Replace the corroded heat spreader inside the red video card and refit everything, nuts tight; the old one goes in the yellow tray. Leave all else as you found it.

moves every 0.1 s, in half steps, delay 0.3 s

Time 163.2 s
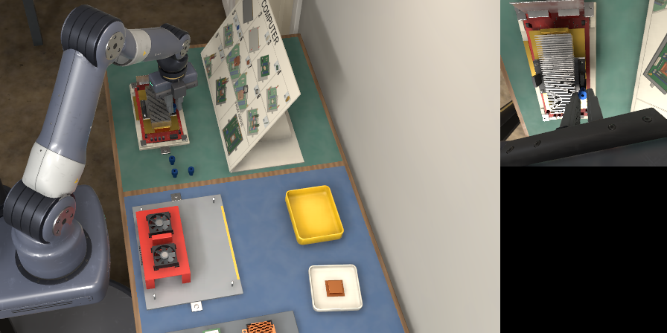C553 R473848557500600500584500554013e441735501

R497498495500570500500
R495498495500610500500
R495498495500618500500
R495500495500618500500
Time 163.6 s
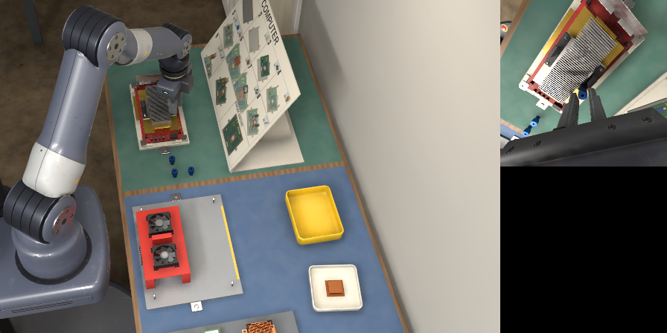C553 R473848558500600500535500594019e442735501

R495500496500618500500
R494498498500618500500
R494498498500620500500
R496498499500618500500
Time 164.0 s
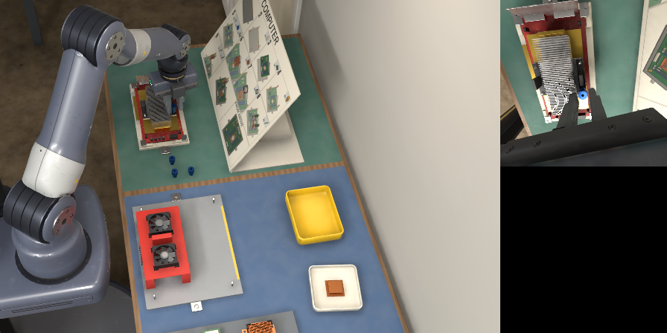C553 R473848557500600500596500529020e441735501

R496498501500602500491
R498498499500524500500
R503498497500438500500
R505500497500396500495
